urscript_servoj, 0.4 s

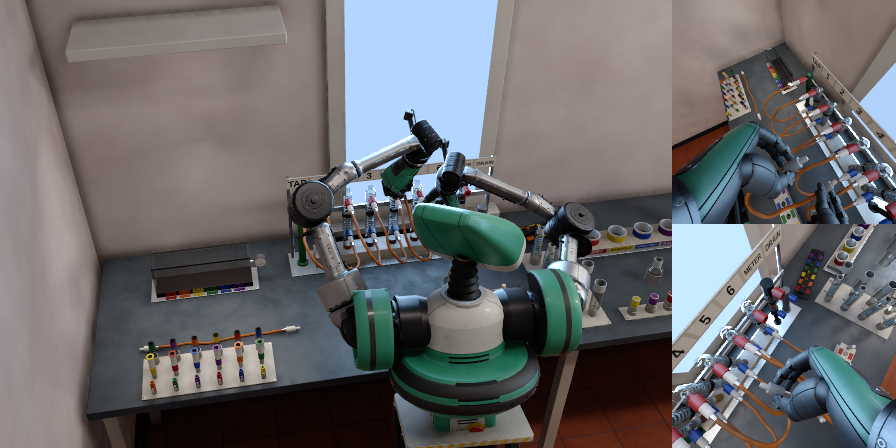R joints 105 29 -68 102 -103 103 -24, 538 -9 276, 26 64 -72, 26 -77 -59, 9, tips 14 34 124, 25 57 126, 6 59 125, -10 43 56, -22 42 51. L joints 149 24 -100 92 -69 109 -17, 490 64 385, 34 -32 -88, 4 -93 36, 9, tips 13 -34 124, 24 -58 126, 6 -58 125, -10 -42 56, -22 -41 51. Torso joints 172. Base. Camera -1076 362 1520, 78 -6 -62, -9 -100 -2
servoj([1.8297, 0.4983, -1.1811, 1.7779, -1.7959, 1.7989, -0.4130]) # right
rq_move(231) # right
set_thumb([0.014, 0.034, 0.124]) # right
set_index([0.025, 0.057, 0.126]) # right
set_middle([0.006, 0.059, 0.125]) # right
set_ring([-0.010, 0.043, 0.056]) # right
set_little([-0.022, 0.042, 0.051]) # right
servoj([2.6007, 0.4271, -1.7479, 1.6037, -1.2076, 1.8952, -0.2883]) # left
rq_move(231) # left
set_thumb([0.013, -0.034, 0.124]) # left
set_index([0.024, -0.058, 0.126]) # left
set_middle([0.006, -0.058, 0.125]) # left
set_ring([-0.010, -0.042, 0.056]) # left
set_little([-0.022, -0.041, 0.051]) # left
set_torso([0.172])
set_base([0.000, 0.000, 0.0000])

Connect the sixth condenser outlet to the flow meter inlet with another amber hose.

servoj([1.8317, 0.4895, -1.1839, 1.7720, -1.7971, 1.8005, -0.4113]) # right
rq_move(255) # right
set_thumb([0.019, 0.056, 0.116]) # right
set_index([0.021, 0.042, 0.120]) # right
set_middle([0.005, 0.051, 0.121]) # right
set_little([-0.021, 0.041, 0.051]) # right
servoj([2.6005, 0.4372, -1.7491, 1.6101, -1.2095, 1.8937, -0.2911]) # left
rq_move(255) # left
set_thumb([0.017, -0.055, 0.116]) # left
set_index([0.022, -0.047, 0.121]) # left
set_middle([0.006, -0.049, 0.120]) # left
set_ring([-0.011, -0.042, 0.057]) # left
set_base([0.013, -0.098, -0.0334])
